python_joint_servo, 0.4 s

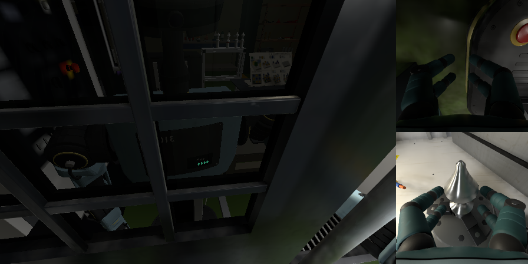R joints 60 36 -68 65 16 14 -127, 741 -138 928, 80 59 3, -1 6 -100, 58, tips 19 -37 131, 19 37 131, -19 37 131, -19 -37 131. L joints -11 13 -45 35 2 -18 134, 85 236 294, 0 1 -100, 0 -100 -1, 22, tips 18 19 131, 19 -19 131, -19 -19 131, -19 19 131. Torso joints 593. Base. Head 0 34. Camera 141 0 1312, 82 0 -57, 0 -100 0
right.servo_j([1.051, 0.629, -1.193, 1.132, 0.287, 0.244, -2.215])
right.gripper.move(0.058)
right.move_thumb(0.019, -0.037, 0.131)
right.move_index(0.019, 0.037, 0.131)
right.move_middle(-0.019, 0.037, 0.131)
right.move_ring(-0.019, -0.037, 0.131)
left.servo_j([-0.199, 0.231, -0.790, 0.613, 0.044, -0.314, 2.342])
left.gripper.move(0.022)
left.move_thumb(0.018, 0.019, 0.131)
left.move_index(0.019, -0.019, 0.131)
left.move_middle(-0.019, -0.019, 0.131)
left.move_ring(-0.019, 0.019, 0.131)
torso.move(0.593)
base.move(0.000, 0.000, 0.000)
head.move(-0.001, 0.600)

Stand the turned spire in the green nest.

right.servo_j([1.072, 0.588, -1.205, 1.075, 0.280, 0.256, -2.206])
left.move_index(0.019, -0.020, 0.131)
left.move_middle(-0.019, -0.018, 0.131)
